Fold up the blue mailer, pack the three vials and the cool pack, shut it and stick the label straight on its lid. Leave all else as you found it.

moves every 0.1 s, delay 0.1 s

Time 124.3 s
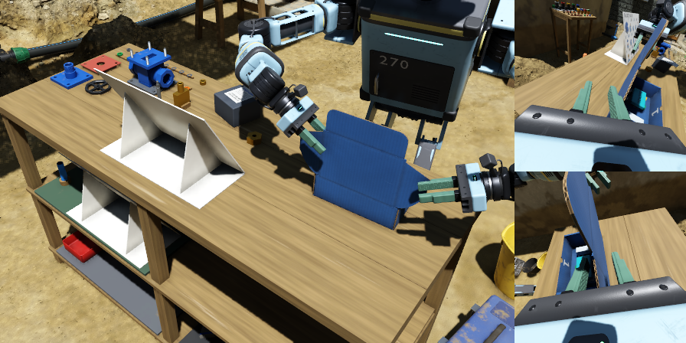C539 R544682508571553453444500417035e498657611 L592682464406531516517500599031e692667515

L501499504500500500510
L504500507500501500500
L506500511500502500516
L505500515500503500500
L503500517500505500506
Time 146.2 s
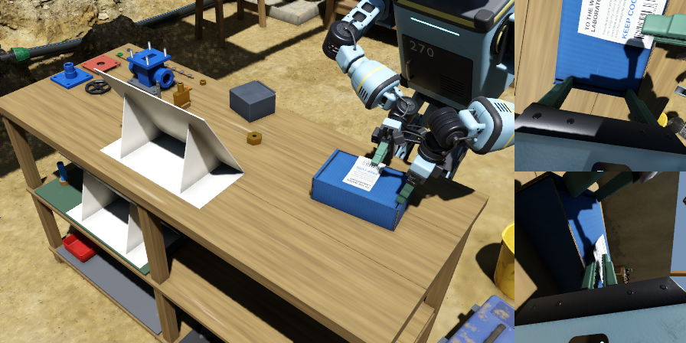C539 R578705518450525417487403478009e565664623 L597708496478597512551501586096e681661516

hold
R506497508500500500505 L500510500
R509492515502500499491 L500513499
R495484502508497493500
R479479482514494488500 L501514499
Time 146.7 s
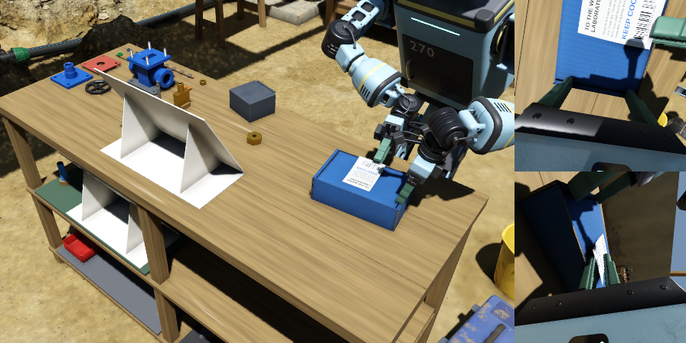C539 R581703522451526417486404477008e563663624 L597708496478597512551501586096e681661516

R473488468514494488500e500475498
R478501462512494489500
R481507462511495490500
R484508467509495491500
R486509472507496493500
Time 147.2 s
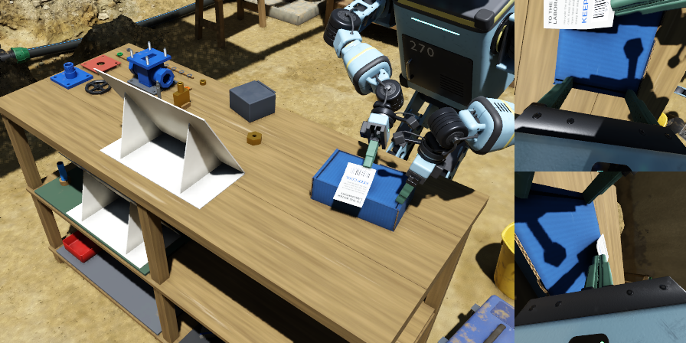C539 R570699507467554423471416454000e566654621 L597708496478597513551501586096e681662516

R489508480505497495500
R495505490
R498502496501500499500
hold
hold
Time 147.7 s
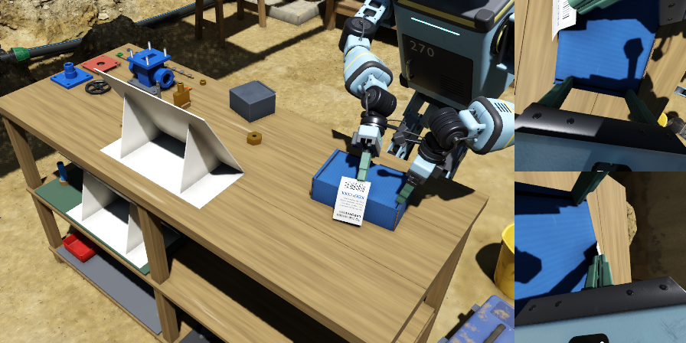C539 R566702499475562426467423446000e576658616 L597708496478597512551501586096e681662516

R501494501496502505500
R503486505492504509500
R505485510490505510500
R509489515489505509500e484489509
R514493522489505509500
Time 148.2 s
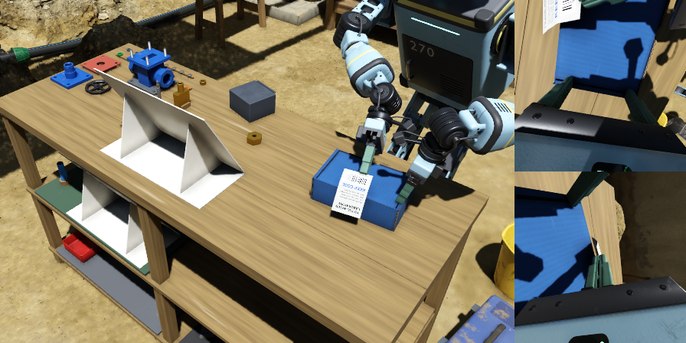C539 R568697502465551422473414456000e571654618 L597708496478597513551501586096e681662516

R518497527490505509500
R520499529490505509500
R518499528490505509500
R511500517494503505500
R503501504
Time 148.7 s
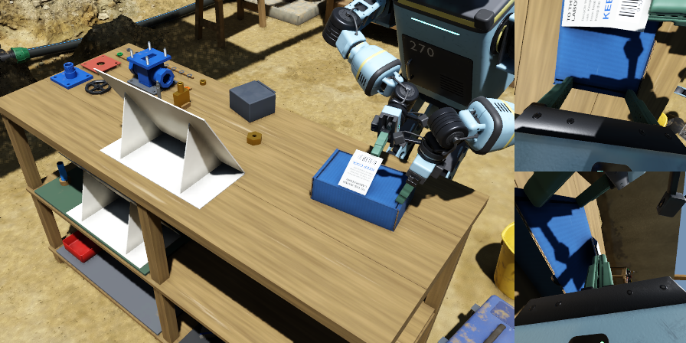C539 R577694517451528417486404476000e564654623 L597708496478597513551501586096e681662516

hold
hold
hold
hold
R499502498
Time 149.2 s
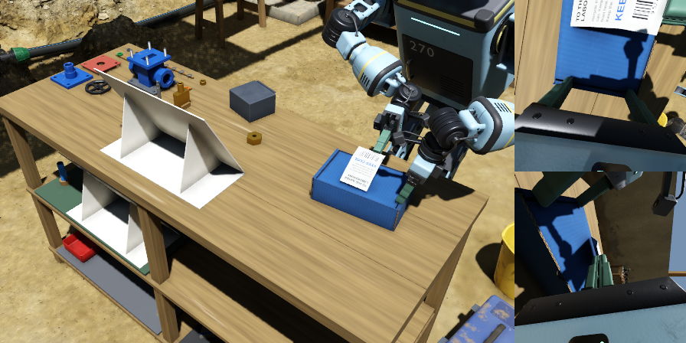C539 R578694518450526417487403478000e564654623 L597708496478597513551501586096e681662516

hold
R499502498
hold
hold
R503503497500498500500
R507506495500497500500e503499498
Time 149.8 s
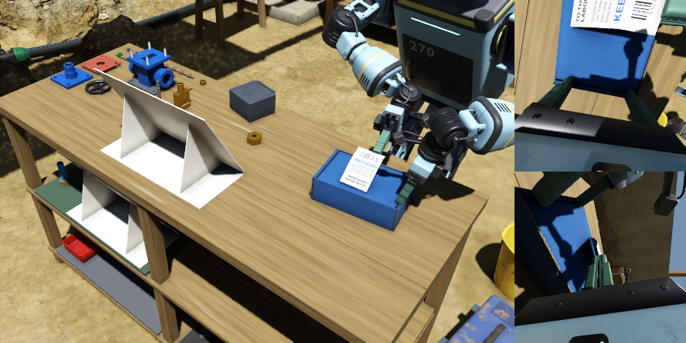C539 R578694518451526417487403478000e564654623 L597708496478597513551501586096e681662516

R506512497500498500500
R503517501
R502520503
R502518503
R501517502
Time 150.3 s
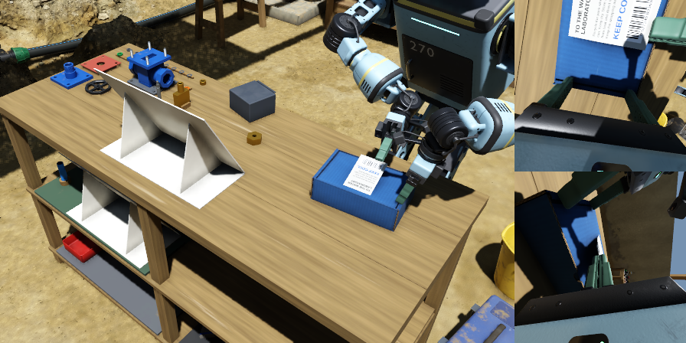C539 R581701519453526416488403478000e565658622 L597708496478597513551501586096e681662516

R501514501500499500510
R500509500500500500507
hold
R499502498501500500500
R499502498501500500505
